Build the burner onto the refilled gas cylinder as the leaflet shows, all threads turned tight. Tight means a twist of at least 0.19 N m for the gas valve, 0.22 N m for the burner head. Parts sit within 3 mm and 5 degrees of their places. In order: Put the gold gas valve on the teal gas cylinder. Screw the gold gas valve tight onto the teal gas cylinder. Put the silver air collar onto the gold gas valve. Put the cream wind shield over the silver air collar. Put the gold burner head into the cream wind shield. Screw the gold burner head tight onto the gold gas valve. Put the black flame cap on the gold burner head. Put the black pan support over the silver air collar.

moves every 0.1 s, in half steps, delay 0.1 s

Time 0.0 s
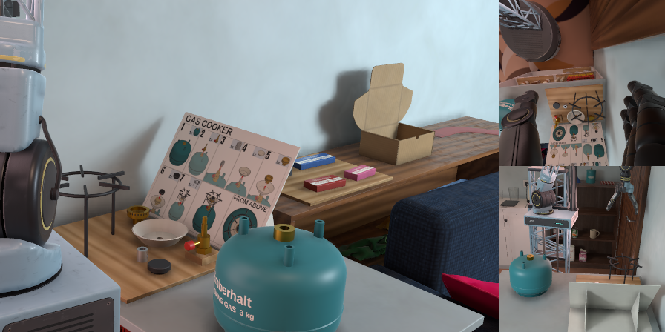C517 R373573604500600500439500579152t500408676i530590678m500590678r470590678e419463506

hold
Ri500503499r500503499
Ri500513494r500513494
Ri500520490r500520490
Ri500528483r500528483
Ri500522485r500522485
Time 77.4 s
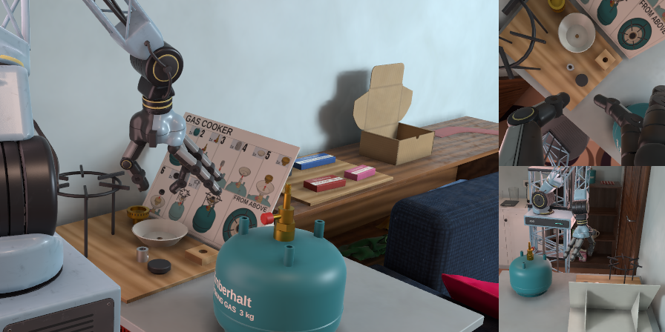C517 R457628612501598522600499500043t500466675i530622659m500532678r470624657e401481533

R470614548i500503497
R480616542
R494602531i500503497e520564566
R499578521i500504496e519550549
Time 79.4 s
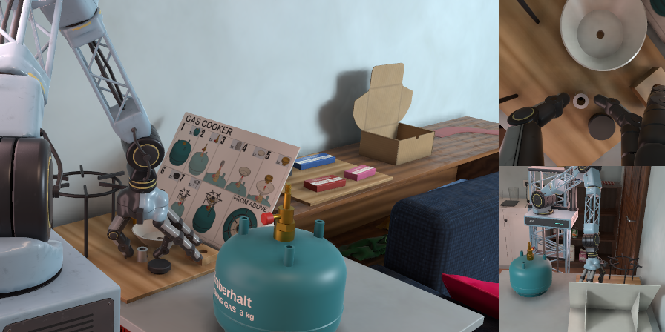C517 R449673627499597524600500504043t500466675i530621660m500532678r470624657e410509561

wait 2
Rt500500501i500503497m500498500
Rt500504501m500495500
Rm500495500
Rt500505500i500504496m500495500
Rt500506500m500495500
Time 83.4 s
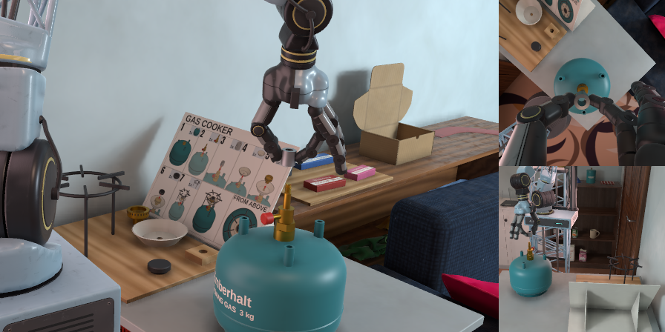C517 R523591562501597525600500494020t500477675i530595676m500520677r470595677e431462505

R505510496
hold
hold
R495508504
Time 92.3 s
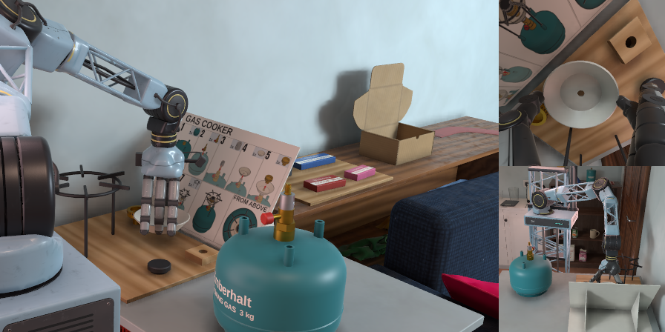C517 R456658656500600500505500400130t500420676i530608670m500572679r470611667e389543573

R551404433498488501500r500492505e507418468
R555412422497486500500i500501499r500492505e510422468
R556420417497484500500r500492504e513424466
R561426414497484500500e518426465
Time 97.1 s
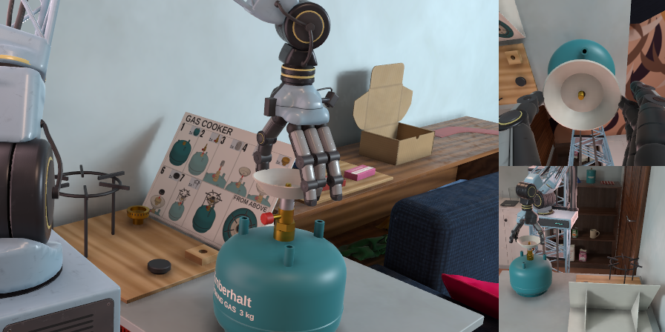C517 R523601561500600500559500419128t500420676i530594677m500571679r470595676e424479534

R500494500t500499500m500501500
R499484498t500499500m500501500e493498501
R499474498t500497500m500503500e491496495
R500462500t500493501i500510495m500509500r500510495
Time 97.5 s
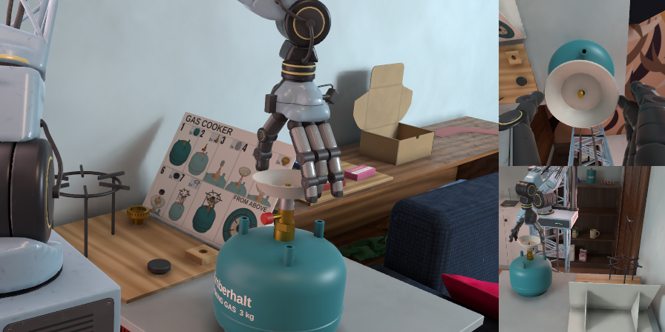C517 R523599561500600500559500419132t500418676i530594677m500573679r470595676e423479534

R502458499t500493501i500517491m500511500r500517491
R500470500t500496500i500523486m500509500r500519489
Ri500519487r500515489
Rt500501500i500512490r500511491
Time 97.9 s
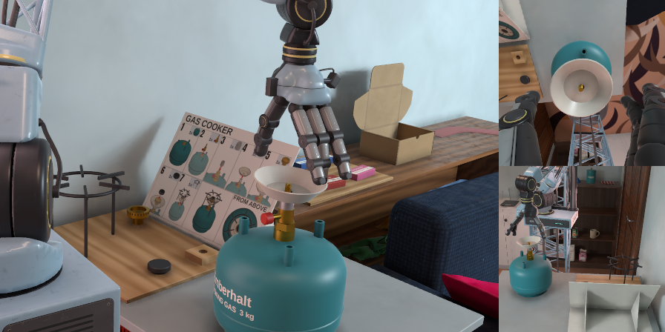C517 R523592561500600500559500419150t500411676i530614666m500585678r470612667e422477531

Ri500507494r500510492
R500494500i500505496r500508494
R495470507t500504500m500496500
R487446519500498500500t500507499m500492499
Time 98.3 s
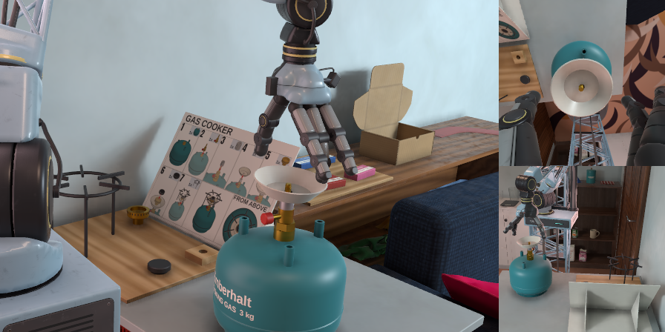C517 R523592562500600500559500419150t500412676i530624657m500585679r470624657e422477531

R468444547500496500500t500510499m500490499
R450464575498494501500t500510499m500490499e464504504
R437494593498494501500t500508500m500490500e461518522
R433516599500494500500t500507500m500490500e463526530
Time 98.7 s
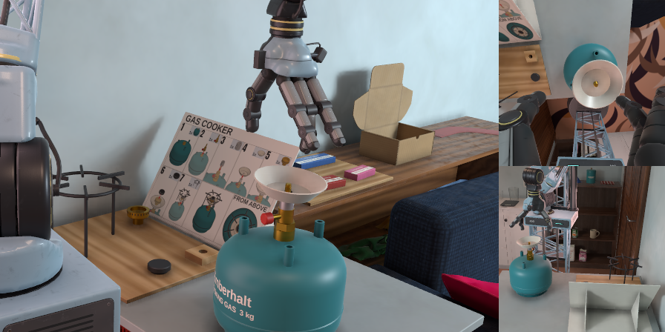C517 R516582573500600500561500421126t500423676i530625657m500573678r470625657e416475528

R435532597501494502500t500506500m500489500e467530535
R435540597501492502500t500507500m500489500e471532537
R436546596501492502500t500508499m500488500e472534538
R435548594503492500500t500508499m500488500e472538538
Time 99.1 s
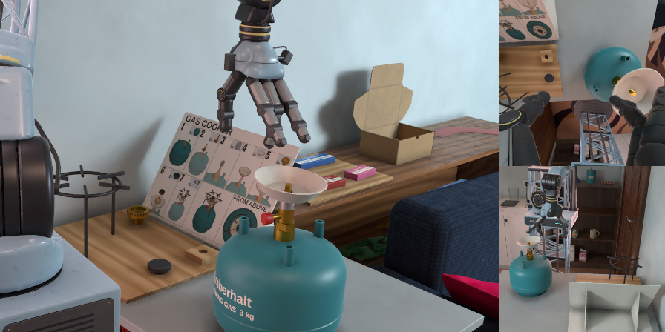C517 R502589593500600499565499424106t500430676i530625657m500560678r470625657e409481536

R437548593503492500500t500508500m500494500
R435548594503492500500t500509500m500495500
R437548593500492500500t500509500m500496500
R435550594500492500500t500510500e477548542
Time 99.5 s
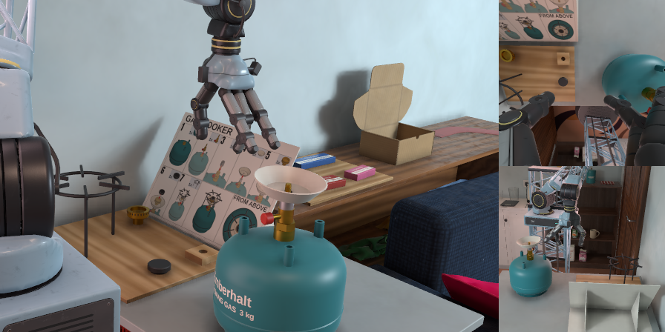C517 R488599612500600500569500428088t500439676i530625657m500551678r470625657e403490544

R435550594503492500500t500509500e477550542
R437550593503492500500t500501500m500494500r500499501e480552539
R437548593503492500500t500501500m500499500r500500499e485552538
R437548593503492500500t500502500e486556540
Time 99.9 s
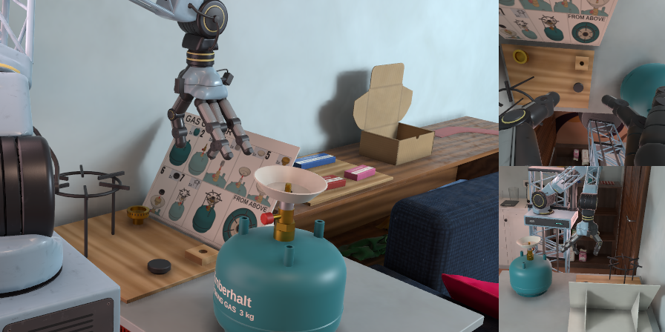C517 R475609631500600499573499432076t500447676i530625657m500546678r470624657e399501553

R437548593503490500500t500503500m500498500r500500499e489558540
R437550593503490500500t500503500m500501500r500503497e493562539
R438550595503492500500r500503497e496564539
R437552593501494502500r500503497e499570540
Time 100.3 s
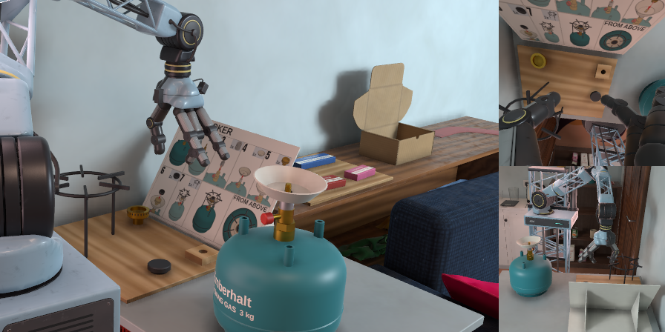C517 R462620651500600499578499437074t500449676i530625657m500546678r470620661e396513562

R440556591501492502500t500501500e505574540
R442562587503492500500r500503497e508574538
R445568584504494502500r500503497e510580538
R447576580504494502500r500503497
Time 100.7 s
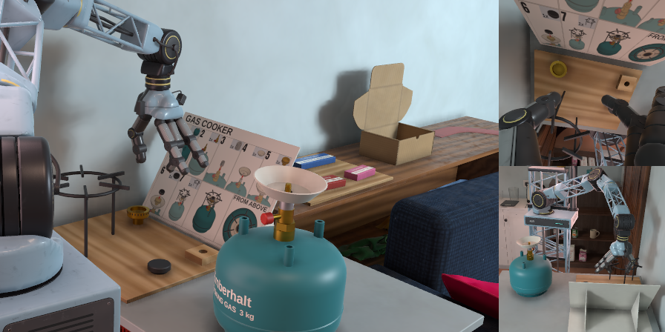C517 R449632669501600499581499441074t500450676i530625657m500547678r470617663e397529570

R456588570503494500500
R463594556503494500500r500505496
R478586536
R491568520
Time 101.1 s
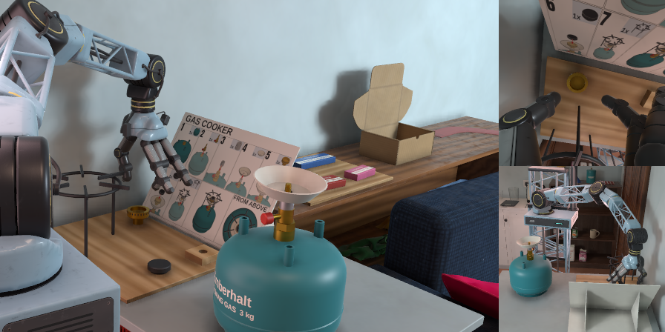C517 R439650683500600499583499444074t500450676i530625657m500547678r470617664e401548578

R498538507r500505496
Rr500505496
hold
hold
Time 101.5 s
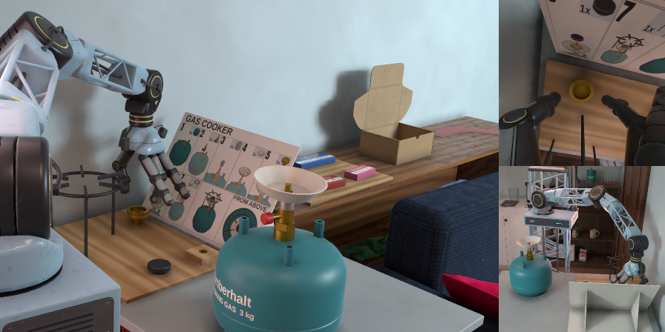C517 R439657684500600500583500444074t500450676i530625657m500547678r470623658e402555580

R502500499500498500500r500502498
hold
R502510499
R499528496
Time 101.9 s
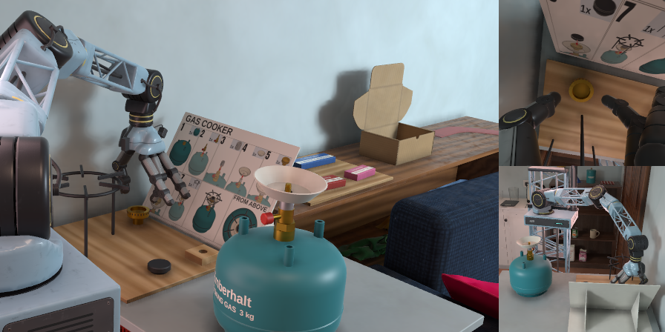C517 R439657684500600500584500445074t500450676i530625657m500547678r470623659e402555579

R498542494r500503497e493524504
R497544497
R500538497
R502528499
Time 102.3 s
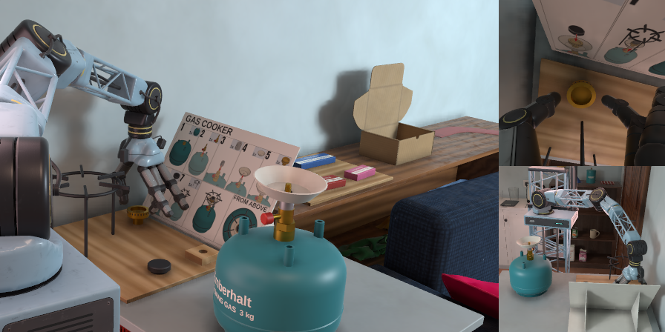C517 R438665684500600500584500445074t500450676i530625657m500547678r470623659e402559580

R500520497
R500514500
R500508500
hold
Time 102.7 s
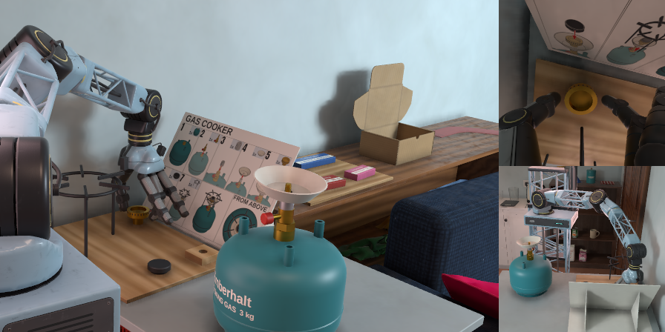C517 R438669683500600500584500445074t500450676i530625657m500547678r470622659e402561581

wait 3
Rt500502500m500498500r500502498
Rt500505500m500495500
hold
Rt500505500m500495500
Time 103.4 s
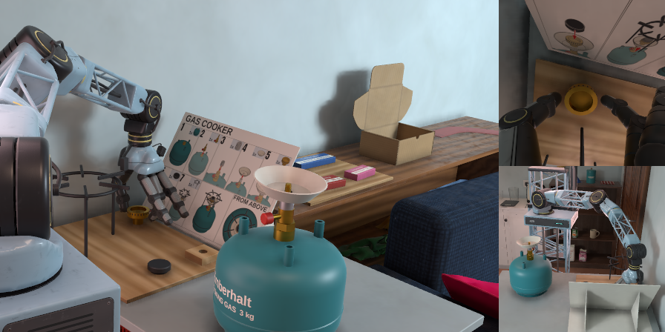C517 R438670683500600500584500445069t500452676i530625657m500544678r470622660e402562581

Rt500505500m500495500
Rt500505500m500495500
Rt500505500m500495500
Rt500505500m500495500
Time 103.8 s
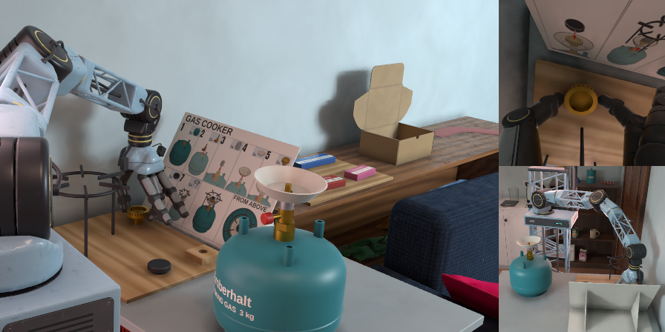C517 R438670683500600500584500445058t500457676i530625657m500539678r470621660e402562581

Rt500501500m500495500
Rt500501500m500499500
Rt500506499i500498501m500491498r500501499
Rt500512498i500495505m500483496r500498502
R500494500500498500500t500516496i500493506m500478494r500494505
R500472500500494500500i500492506r500492506
R502442499500486500500t500516496i500492506m500477494r500491506
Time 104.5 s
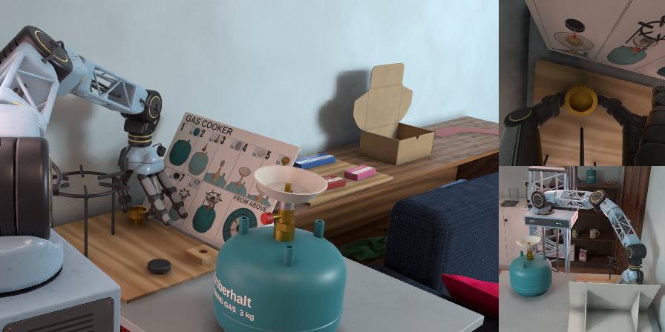C517 R438670683500600500584500446052t500460676i530620661m500535678r470619662e402561581

R503406495500472500500i500492506r500493505
R508384488500456500500i500492505r500492505e493424482
R513374479500444500500i500492505r500492505
R520378471500436500500i500492505
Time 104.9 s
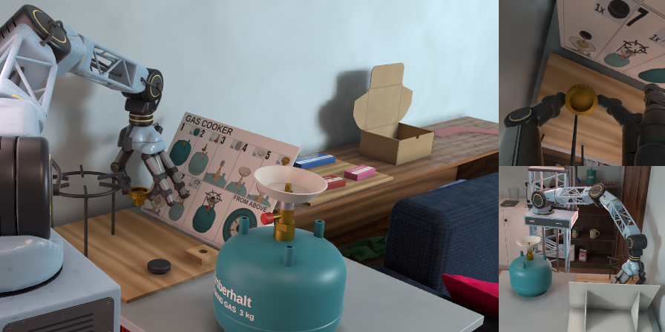C517 R439653682500600500593500463051t500461676i530610668m500535678r470609669e401550578

R528384459499430498500i500492505r500495503
R538392448497428500500i500492504r500496502
R543404439497426500500e510406458
R548416432497426500500
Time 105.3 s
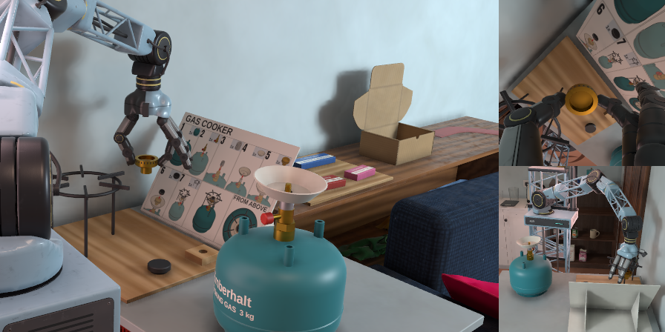C517 R445630675500600501599500511051t500461676i530600674m500535678r470601674e402529571

R549430427499426498500i500496501r500498501
R553440426499426498500
R555452422497424500500
R559460421497424500500e533428452
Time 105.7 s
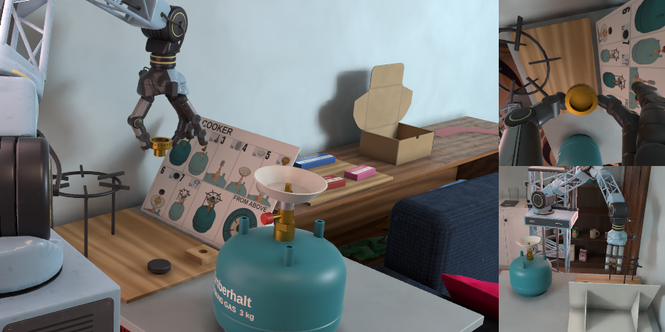C517 R455615660500600501580499560051t500461676i530595676m500535678r470599675e406509561

R559464418499424498500
R557466418499422498500
R558466416499422498500
R558468416497420500500
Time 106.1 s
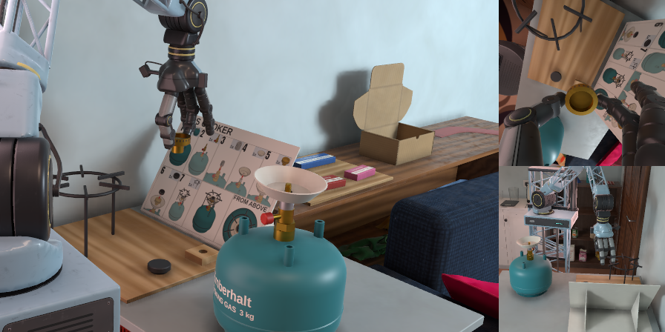C517 R466607644500600501535499594051t500461676i530594676m500535678r470599675e414494550

R560466415497420500500e546446442
R560466415499418498500
R561468414499418498500
R561466414499420498500
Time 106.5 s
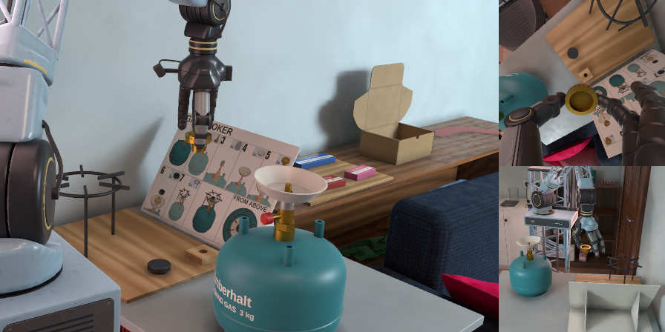C517 R479601626500600501478499598051t500461676i530594676m500535678r470598675e424481537

R561468414497422500500
R558468413497422500500e537462438
R561466414499422498500
R563466412499424498500
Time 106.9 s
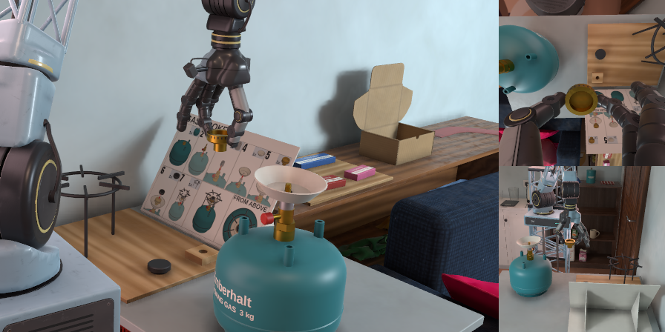C517 R491594609500600501428499569051t500461676i530594676m500535678r470598675e434472523

R565466408499426498500
R566468407497426500500
R566468404497428500500
R568472403497430500500e518480444
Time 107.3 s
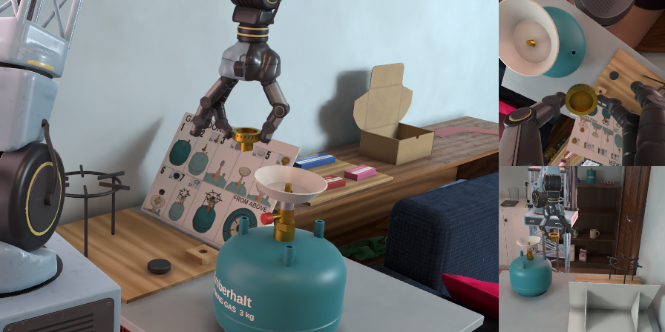C517 R504588590500600501402500521051t500461676i530594676m500535678r470598675e441465509

R568480400500436500500e516484450
R567492401500442500500
R560512415499452498500
R543530442499464498500
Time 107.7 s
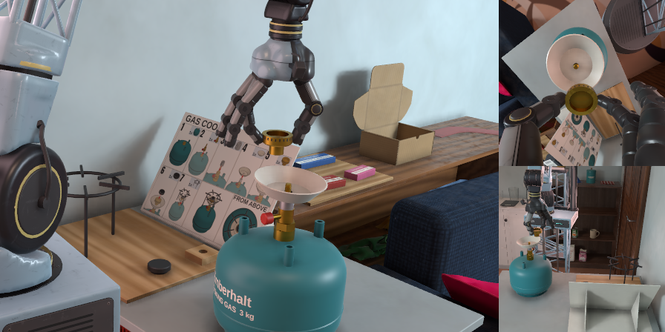C517 R518584570500600501403500475051t500461676i530594676m500535678r470598675e445461497

R520536471497478500500
R507522489497490500500
hold
hold
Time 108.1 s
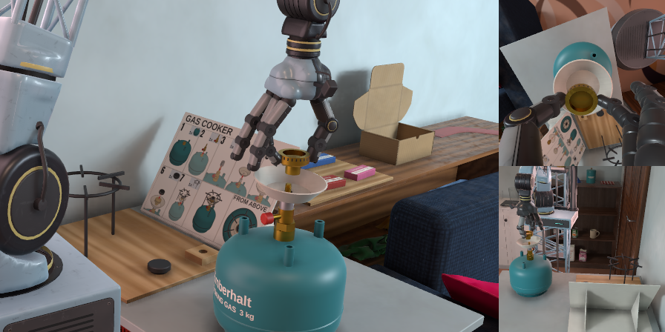C517 R524590562499600500410499457051t500461676i530594676m500535678r470598675e449462497

hold
R496506501498500501500
R491512502497500503500
R493518504
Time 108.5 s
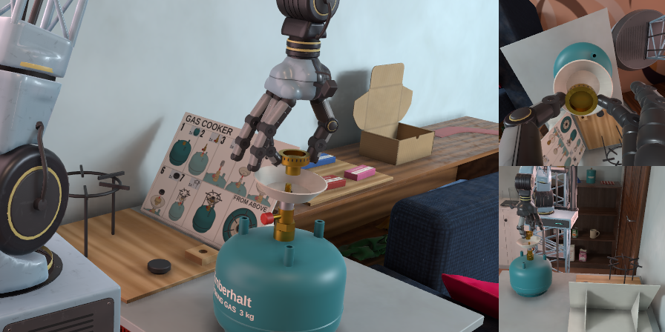C517 R524590562500600499410499457051t500461676i530594676m500535678r470598675e449462497

R495520504
R497516500
R499512498
R500510500
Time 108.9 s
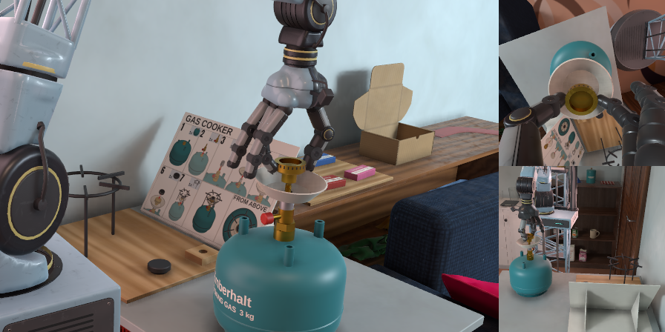C517 R523594562499600498410498457051t500461676i530594676m500535678r470598675e450463499

R500510500
R500510500
R500510500
hold
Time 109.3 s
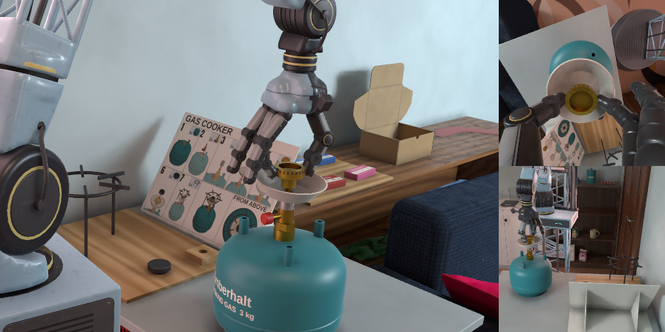C517 R523596562499600498410498457051t500461676i530594676m500535678r470598675e451463500

R500502500
hold
hold
R500500500500526500500
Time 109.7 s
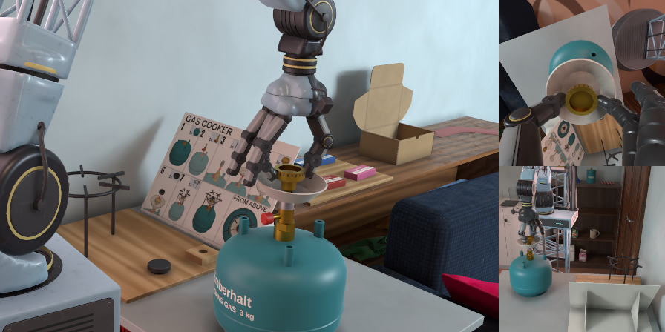C517 R523597562499600498410498457051t500461675i530594676m500535678r470598675e451463500

R500500500500552500500
R500500500500576500500e486502514
R500500500502588499500
R500500500502594499500
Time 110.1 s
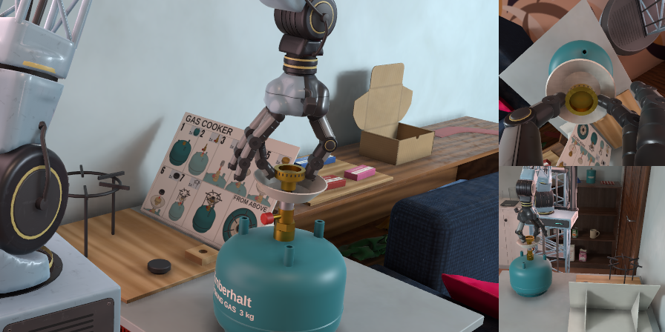C517 R523597562498600499400498496051t500461675i530594676m500535678r470598675e450464502

R500500500500592500500
R500500500500592500500e482504520
R500500500500592500500
R500500500500592500500
